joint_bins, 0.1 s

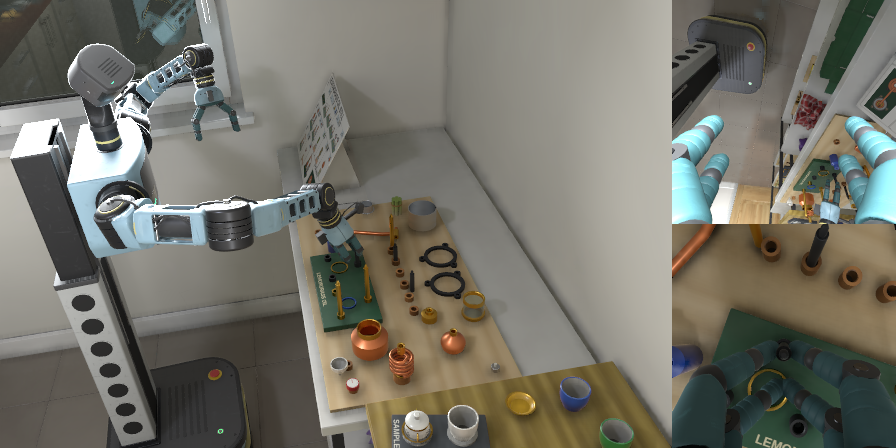R joints 102 38 -117 90 -94 55 -51, 588 -169 70, 33 8 -94, 27 -96 1, 5, tips 19 -11 130, 19 11 130, -19 4 130, -19 -6 130. L joints 148 100 -116 131 -61 104 52, 307 300 258, 5 -34 -94, 99 16 0, 99, tips 19 58 131, 19 -57 131, -19 -57 131, -19 57 131. Torso joints 649. Base. Camera 329 -1493 1110, 14 81 -57, 97 -22 -8

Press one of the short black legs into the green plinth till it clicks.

127 127 128 127 127 127 128 0 128 129 127 128 127 128 128 127 127 128 129 127 128 128 128 128 128 128 128 227 128 128 128 128 128 128 128 128 128 128 128 128 128 128 128 128
